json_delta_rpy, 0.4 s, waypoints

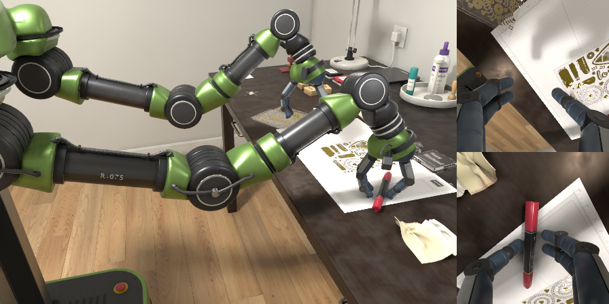R 809 -236 778, -1 5 -100, -83 56 4, 25, tips 0 -22 145, 12 21 147, -12 20 146. L 744 49 855, -9 -5 -99, 78 -62 -4, 55, tips 0 37 145, 12 -35 146, -12 -35 146. Camera 354 -815 1252, 18 86 -48, 97 -22 -4

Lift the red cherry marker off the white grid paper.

{"right": {"position": {"x": -3.6, "y": 2.5, "z": 2.9}, "rotation": {"roll": 0.1, "pitch": 0.2, "yaw": 0.0}, "thumb": {"thumb_x": 0.0, "thumb_y": 0.2, "thumb_z": 0.1}, "index": {"index_x": 0.0, "index_y": 0.3, "index_z": -0.5}, "middle": {"middle_x": 0.0, "middle_y": 0.2, "middle_z": -0.4}}, "left": {"position": {"x": 0.2, "y": -0.2, "z": -0.3}, "thumb": {"thumb_x": 0.0, "thumb_y": 0.2, "thumb_z": 0.0}, "index": {"index_x": 0.0, "index_y": -1.1, "index_z": -0.1}, "middle": {"middle_x": 0.0, "middle_y": -1.1, "middle_z": -0.1}}}
